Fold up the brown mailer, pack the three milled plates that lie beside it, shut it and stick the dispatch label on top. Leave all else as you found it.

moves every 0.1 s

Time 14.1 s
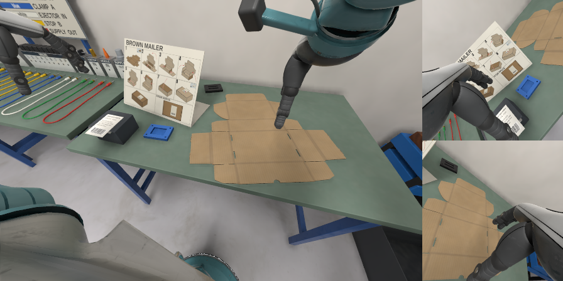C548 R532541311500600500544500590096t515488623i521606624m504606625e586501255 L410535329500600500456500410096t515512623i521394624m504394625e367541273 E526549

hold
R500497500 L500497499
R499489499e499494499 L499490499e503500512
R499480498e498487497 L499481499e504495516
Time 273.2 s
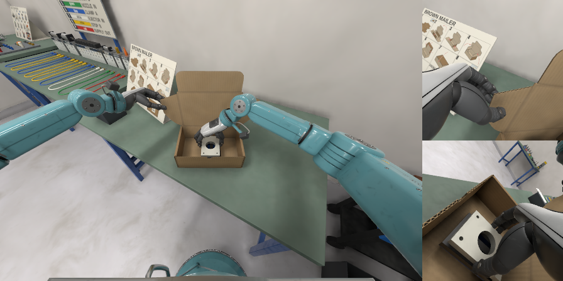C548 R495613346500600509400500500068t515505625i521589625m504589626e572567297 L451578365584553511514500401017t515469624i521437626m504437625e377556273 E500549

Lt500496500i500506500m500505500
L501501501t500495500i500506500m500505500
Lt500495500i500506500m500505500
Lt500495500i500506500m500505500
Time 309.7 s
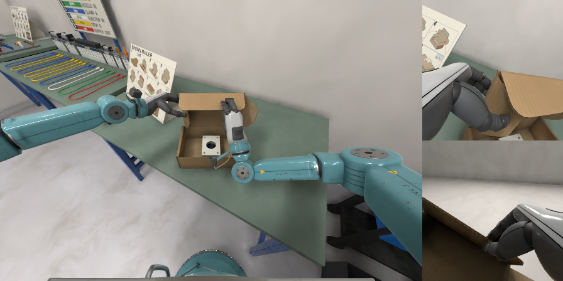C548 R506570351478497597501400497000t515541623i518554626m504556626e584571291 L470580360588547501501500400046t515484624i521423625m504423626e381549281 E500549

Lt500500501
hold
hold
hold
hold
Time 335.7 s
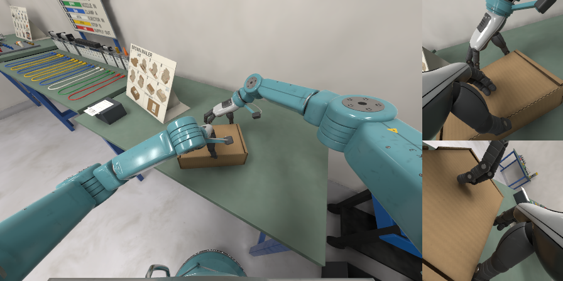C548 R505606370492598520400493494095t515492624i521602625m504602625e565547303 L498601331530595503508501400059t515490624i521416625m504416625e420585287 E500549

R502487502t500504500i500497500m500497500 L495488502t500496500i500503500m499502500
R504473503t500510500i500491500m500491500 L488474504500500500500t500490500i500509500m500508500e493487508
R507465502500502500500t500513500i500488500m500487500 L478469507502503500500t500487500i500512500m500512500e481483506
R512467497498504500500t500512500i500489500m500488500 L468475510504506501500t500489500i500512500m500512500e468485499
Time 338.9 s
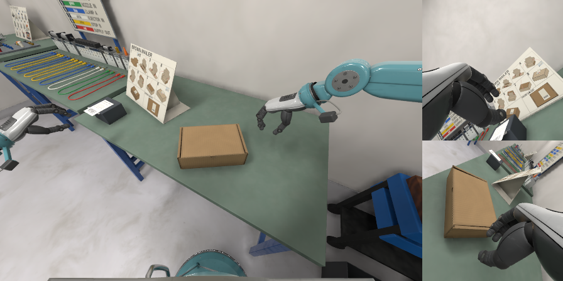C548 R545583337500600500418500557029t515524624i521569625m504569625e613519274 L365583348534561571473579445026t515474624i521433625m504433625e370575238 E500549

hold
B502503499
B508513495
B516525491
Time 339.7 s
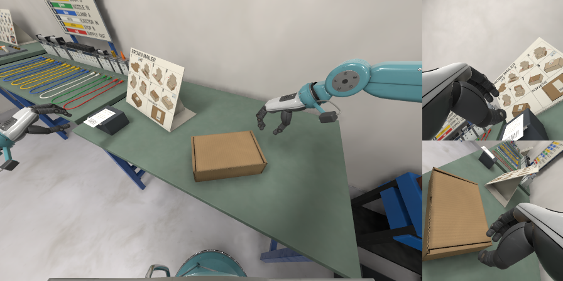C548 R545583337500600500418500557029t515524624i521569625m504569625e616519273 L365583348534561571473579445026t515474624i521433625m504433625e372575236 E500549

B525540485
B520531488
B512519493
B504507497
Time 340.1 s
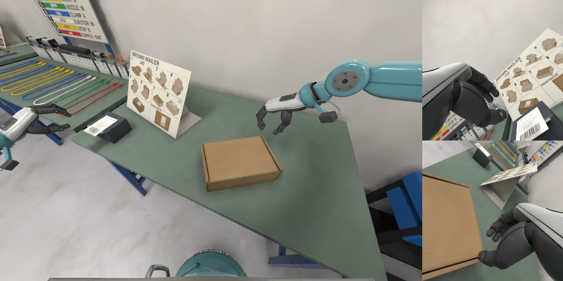C548 R545583337500600500418500557029t515524624i521569625m504569625e614519273 L365583348534562571474579444026t515474624i521433625m504433625e371575237 E500549

hold
hold
hold
hold
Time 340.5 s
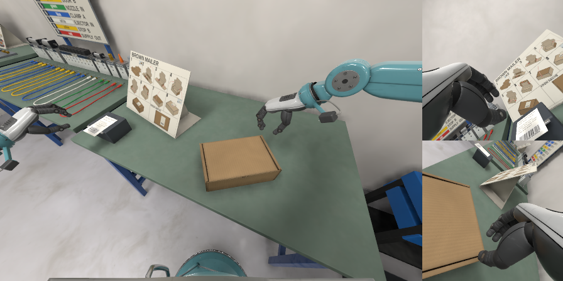C548 R545583337500600500418500557029t515524624i521569625m504569625e614519274 L365583348534562571473579444026t515474624i521433625m504433625e370575238 E500549

hold
hold
hold
L500503500501500500500
L498520498505500498500e515522507
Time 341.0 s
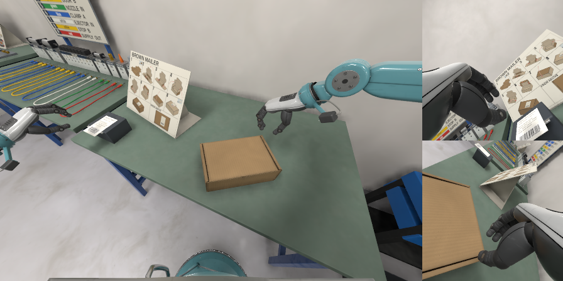C548 R545583337500600500418500557029t515524624i521569625m504569625e613519274 L365583348534561572473579445026t515474624i521433625m504433625e370575238 E500549

L496538496509500495500e526535514
L496548496511501494500e528532521
L498545498511501495500e523521526
L503532506508500496500e516509527
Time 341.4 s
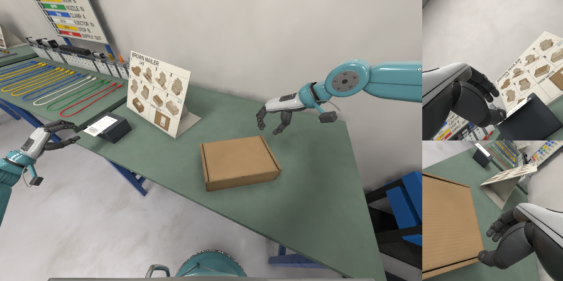C548 R545583337500600500418500557029t515524624i521569625m504569625e614519274 L363600347539547579479588458026t515474624i521433625m504433625e381587246 E500549

L507518514e511501525
L509508518501500500500e507497522
L509505518e505497518
L505503512
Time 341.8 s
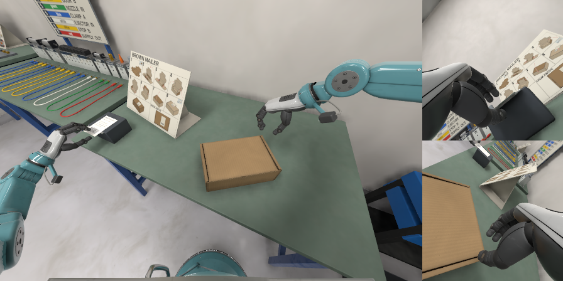C548 R545583337500600500418500557029t515524624i521569625m504569625e613519274 L367605353539543581481590461026t515474624i521433625m504433625e384587256 E500549

hold
hold
hold
hold
hold
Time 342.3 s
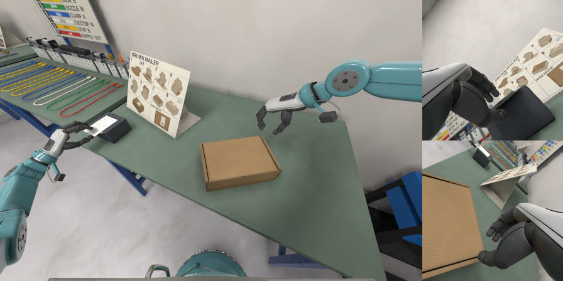C548 R545583337500600500418500557029t515524624i521569625m504569625e613519274 L367605354539544581481590461026t515474624i521433625m504433625e385587257 E500549

hold
L500500499
hold
hold
L500500500
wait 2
Lt500495500i500505500m500505500
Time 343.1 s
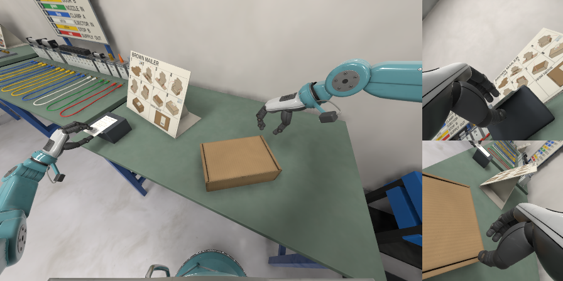C548 R545583337500600500418500557029t515524624i521569625m504569625e614519274 L367605354539544581481590461026t515473624i521433625m504433625e384587256 E500549

hold
Lt500495500i500505500m500505500
Lt500496500i500505500m500505500
Lt500496500i500505500m500505500
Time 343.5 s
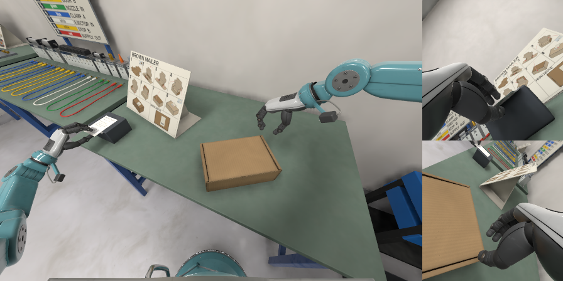C548 R545583337500600500418500557029t515524624i521569625m504569625e613519274 L367605354539544581481590461013t515467624i521440626m504440625e384587256 E500549

Lt500496500i500505500m500505500
Lt500496500i500506500m500505500
Lt500495500i500506500m500505500
Lt500495500i500506500m500506500
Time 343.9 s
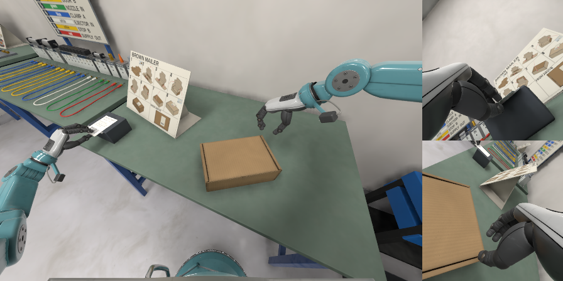C548 R545583337500600500418500557029t515524624i521569625m504569625e613519274 L367605354539544581481590461002t515462625i521446626m504446626e384587256 E500549

Lt500495500i500501500m500501500
Lt500497500i500502499m500502499
Lt502485494i499512495m501506496
Lt503472487i498521491m501512494
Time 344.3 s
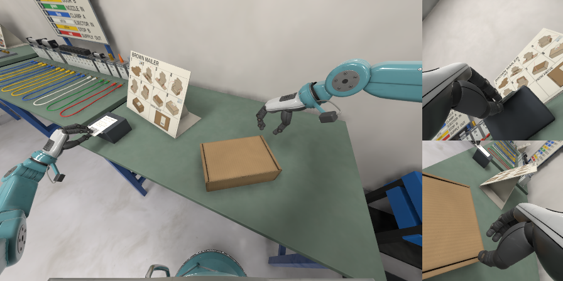C548 R545583337500600500418500557029t515524624i521569625m504569625e613519274 L367605354539543581481590461000t515460625i521447626m504446626e384587256 E500549

Lt505463479i497527486m501515492
Lt505465480
Lt505466481
Lt505467481i497526486
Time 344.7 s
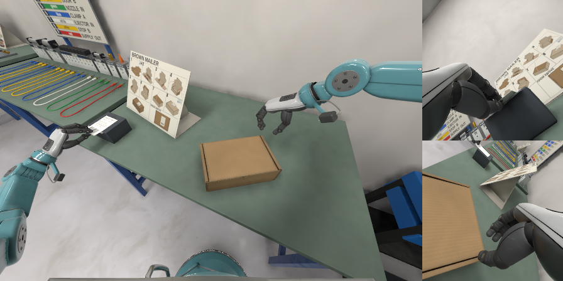C548 R545583337500600500418500557029t515524624i521569625m504569625e613519274 L367604354539543581481590462000t515458624i521448626m504447625e384587257 E500549

hold
L500501499
L499495498
L497486495
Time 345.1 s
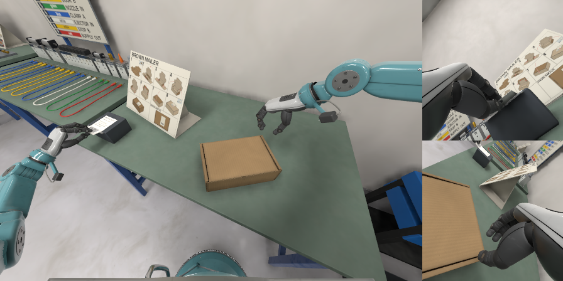C548 R545583337500600500418500557029t515524624i521569625m504569625e613519273 L367603354539543581481590461000t515458623i521449626m504448625e384587255 E500549

L496475491
L495468488
L495467490
L496466492
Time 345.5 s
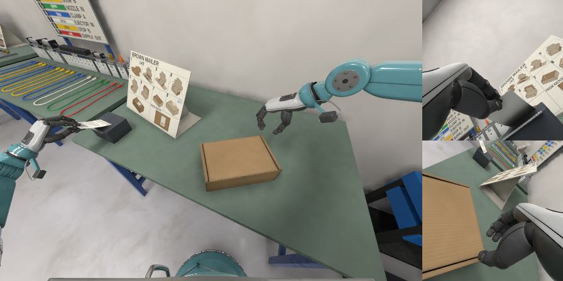C548 R545582337500600500418500557029t515524624i521569625m504569625e613519274 L365590350539544581481590460000t515457623i521449626m504448625e380587247 E500549

L497464494
L504465495500499500500
L516468495500498500500
L530477496500497500500t504469483m501514492
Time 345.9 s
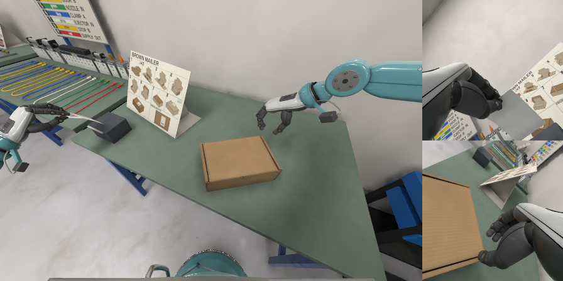C548 R545583337500600500418500557029t515524624i521569625m504569625e614519274 L369576348537545581481590460000t515457623i521449626m504448625e377585240 E500549

L543489496500495500500
L551498496501494500500
L554500496501494500500
L554500496501494499500
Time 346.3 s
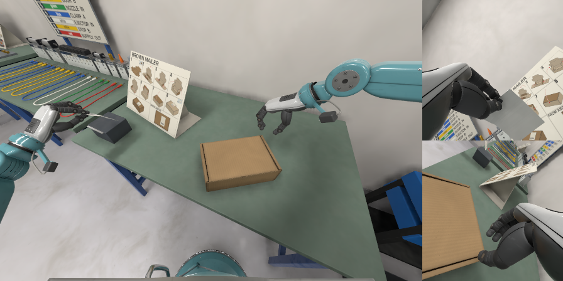C548 R545583337500600500418500557029t515524624i521569625m504569625e613519274 L390575346530545584485589458000t515457623i521449626m501448625e380590229 E500549

L553499496501494499500
L553499497501494500500
L554499497501494500500e475469501
L554499496501494500500e475467514
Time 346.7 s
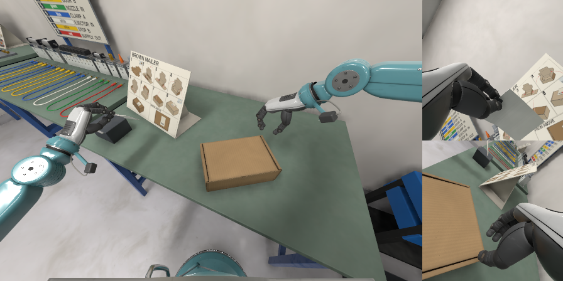C548 R545583337500600500418500557029t515524624i521569625m504569625e613519274 L413574345522543587489590458000t515457623i521448626m501449625e375584226 E500549

L552500496500494500500e486480524
L551501497499494500500e501500528
L552501497499494500500i497527485
L553501496500494500500
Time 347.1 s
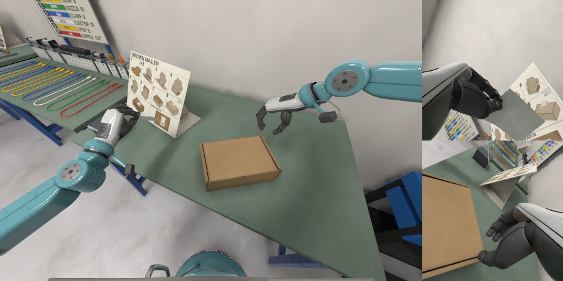C548 R545583337500600500418500557029t515524624i521569625m504569625e613519274 L435575344514544589493590457000t515457623i521448626m501449625e374582237 E500549

L553500496500494500500
L553500497500494500500
L553500497500494500500e553538524
L553500497500494500500e559534521
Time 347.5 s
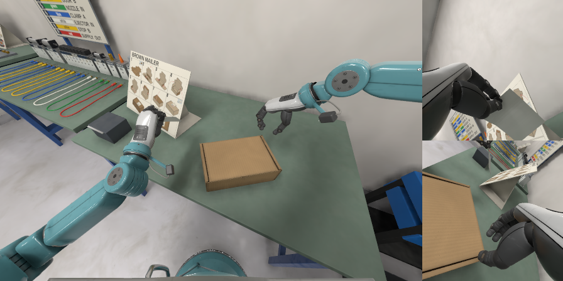C548 R545583337500600500418500557029t515524624i521569625m504569625e613519274 L457575342505544590498590456000t515457623i521448626m501449625e393598248 E500549

L553500497500494500500e561528518
L554500496500494500500
L553501496500494500500t503470483m504514492
R493501508 L553500497500494500500
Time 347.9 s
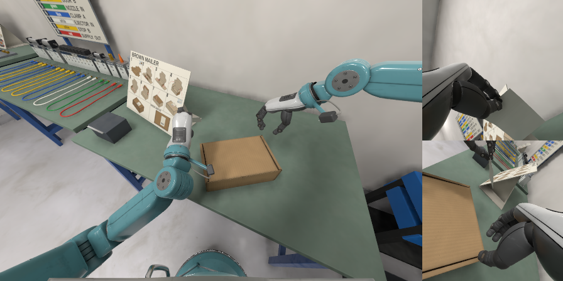C548 R545583337500600500418500557030t515524624i521569625m504569625e613519274 L480575341497544590502590456000t515457623i521448626m502449625e419607255 E500549

R481504522500502500500 L553500497500494500500
R472506532500503500500 L553501497499495500500e557498509
R469506535500503500500 L553500497499495500500e549490519
R475504527 L541499497500496500500e533487521
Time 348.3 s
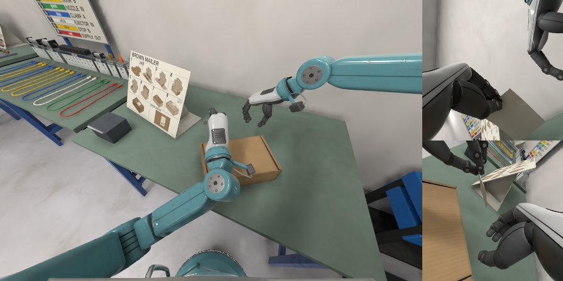C548 R533585350501600499420501560030t515524624i521569625m504569625e603519285 L502574339489544589505590456000t515457623i521449626m503449625e443607260 E500549

R487502514501501501500 L520500499e515491512
L504500500500499500500e503497503
L500500499
hold
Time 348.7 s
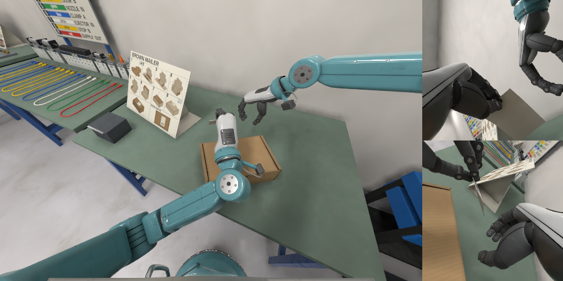C548 R532585352500600500420500561030t515524624i521569625m504569625e599519288 L505575339488544589506590457000t515457623i521449626m503449625e448605263 E500549

hold
hold
B497496501
B490487503
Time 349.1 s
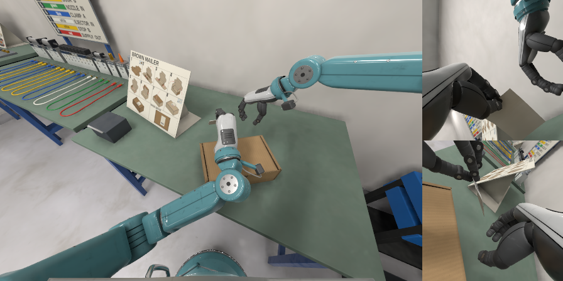C548 R532585352500600500420500561030t515524624i521569625m504569625e599519288 L505575339488544589506590456000t515457623i521449626m503449625e448605263 E500549

B482474505
B475464507
B471459509
B472460509
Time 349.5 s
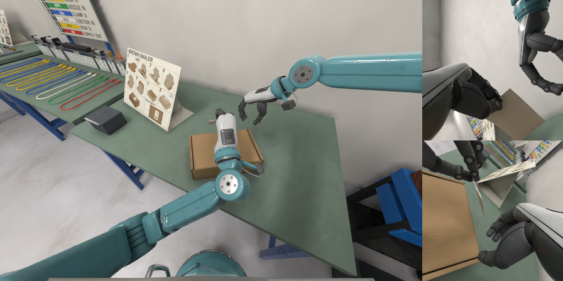C548 R532585352500600500420500561030t515524624i521569625m504569625e597519289 L504575339488544589506590457000t515457623i521449626m503449625e445605265 E500549

B477468507
Lt502470484 B486480504
B495492502
hold
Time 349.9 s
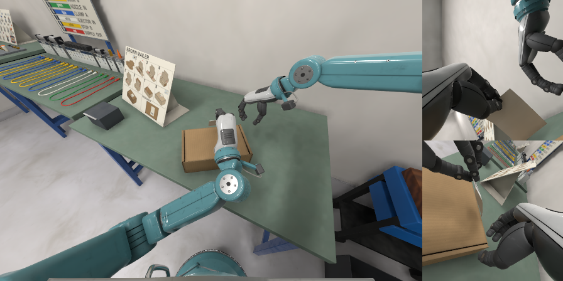C548 R532585352499600500420499561030t515524624i521569625m504569625e599519288 L504575339488544589506590457000t515457623i521449626m503449625e447605263 E500549

hold
L500500500
hold
hold
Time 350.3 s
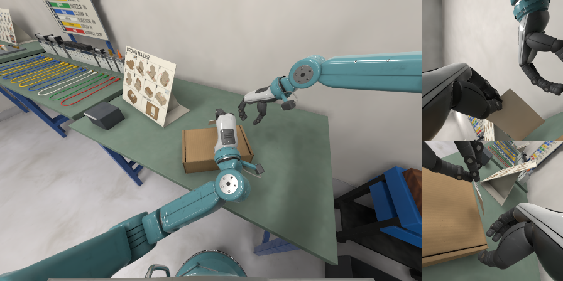C548 R532585352500600500420500561030t515524624i521569625m504569625e599519288 L504575339488544589506590457000t515457623i521449626m503449625e447605263 E500549

L500502500
L502512498e492498506
L503522496500501500500e486496511
L502524494502501500500e486497509
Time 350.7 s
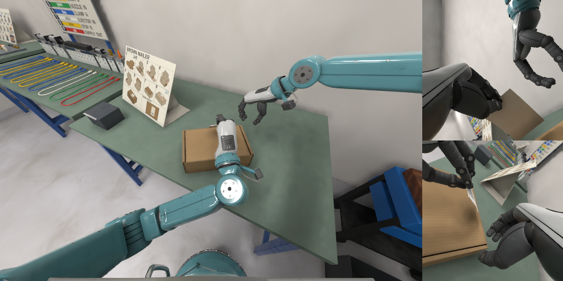C548 R532585352500600500420500561030t515524624i521569625m504569625e599519288 L505581338488543589505590457000t515457623i521449626m503449625e445604265 E500549

L502522490503501500500e490501501
L502519488504500500500i497528484m502514491
L502519487504500501500
L502518489504500501500
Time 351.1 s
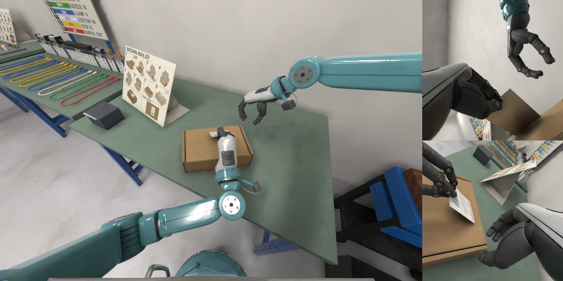C548 R532585352500600500420500561030t515524624i521569625m504569625e599519288 L506589333488538592505593463000t515457623i521449626m503449625e442605264 E500549

R497501499 L501518490503500501500
R481506496 L501517492503500500500
R464511492 L501516493503500500500
R455513490e470490515 L500516494503500500500
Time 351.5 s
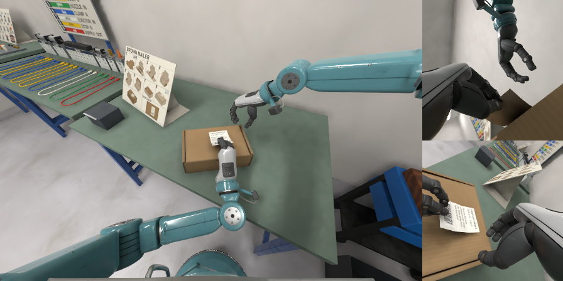C548 R521588350500600500420500561030t515524624i521569625m504569625e595519291 L506596330488533594504594467000t515457623i521449626m503449625e441607261 E500549

R454514489500501500500 L501515495503500501500
R460517490 L501509497
R468521492500500500500e476509513
R480523495e486515510
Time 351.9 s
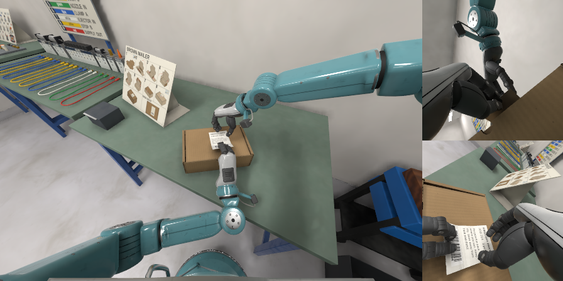C548 R506596346500600500421500561030t515524624i521569625m504569625e582517297 L507599329488531594504595469000t515457623i521449626m503449625e441607260 E500549

R489522498 L500500500
R496518500
R499513500
R501508500
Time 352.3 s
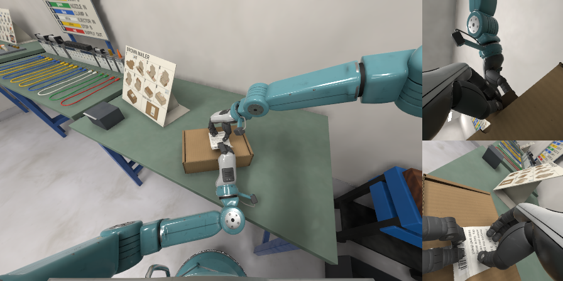C548 R504601346500600500421500561030t516523624i521569625m504569625e579521299 L506599329488531594503595469000t515458623i521450625m503449625e441607260 E500549

hold
hold
Rt499502500 Lt500484493i498514493m501507496
Ri500501501 L500497499t500499500i500501500m500501500
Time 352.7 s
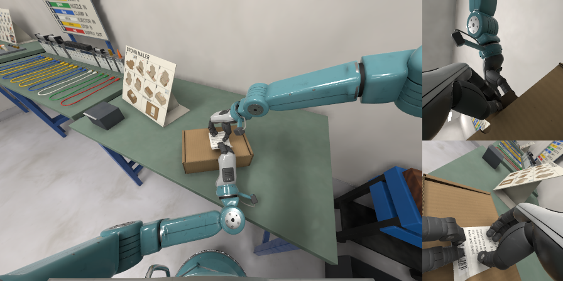C548 R504601346500600500421500561030t516523624i521569625m504569625e579521299 L507599329488531594504595469000t514459624i517450625m503449625e441607260 E500549

Rm500501501 L500496499t501501500i502499500m500499500
Lt501500499i504498500m500498500
Rt499503500i500502500 L500498497t500499499i501497500m500497500
L501499494t500499499i500496500m500496500e500499500
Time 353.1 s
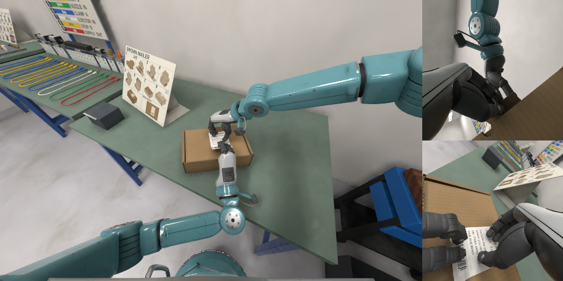C548 R504601346499600500421499561030t516523624i521568625m504569625e579521299 L506598328488531594504595469004t515465625i521447625m503446625e441607260 E500549

L501500492t500503499i500492500m500492500
Ri500502500 L501499491t500503499i500493500
Rt498503500 L502499490
Rt498504500 L502499488
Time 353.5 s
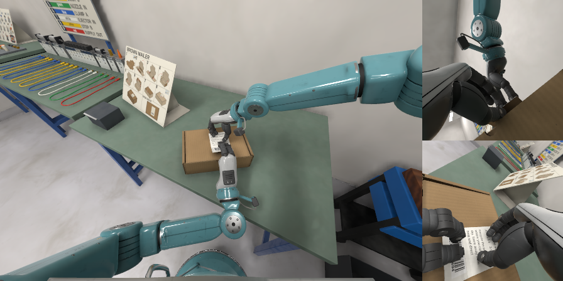C548 R504602346500600500421500561030t516523625i521569625m504568625e579521299 L507598326488531594504595470017t515471625i521440625m503439625e441607259 E500549

Rm499502501 L500497488t500498498m501500500
L497493488498500500500t500497498
Rt497504499i501501501m499503501 L491486490496500499500t499495498
R503506501 L484479494495499499500t498493498
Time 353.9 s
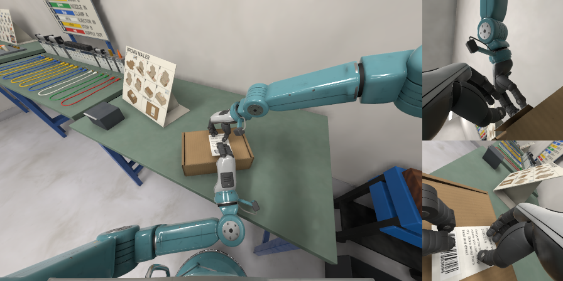C548 R504601346500600500421500561028t515526625i521570625m504569625e579521299 L504594322488534593505594466015t515469623i521440625m504439625e439608258 E500549

R503499501t497503499m500503501 L476476503493497499500t499497500e486499503
R503492498499498499500t500499500 L471474508492496499500t500498501e486498506
R502490490500492500500t501498500 L466474510493495499500e484497506
R502493480500486500500i499499499m500499499 L462476510495495499500
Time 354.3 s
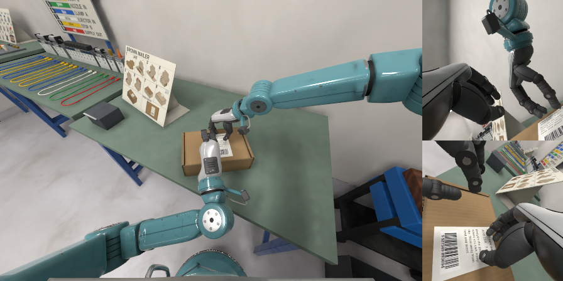C548 R505599343500600500416500555030t514526624i522571626m504571626e581521298 L491583325483544588508590457013t515467624i521440625m504439625e433608259 E500549

R503498475500484500500t501498500 L458480511496495499500
R504501476500484500500 L456483512497495500500
R503504483500488500500 L456484511498495500500
R501508490500493500500 L456484511498495499500e472492505
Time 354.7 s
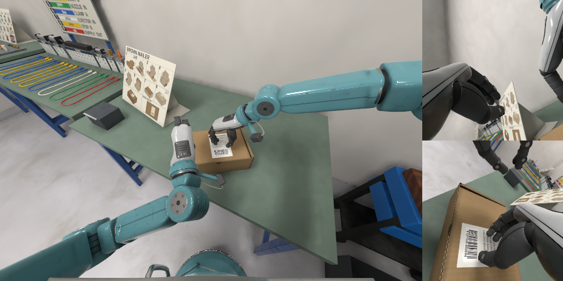C548 R506600334500600501407500537030t515524624i521570625m504570625e587524296 L472576329478548585512588453012t515467624i521440625m504439625e422606260 E500549

R500510495499496500500 L456484511498495499500e471490506
R500510499 L459485511498496500500
R500507500 L474490507499497500500
Rt500501500
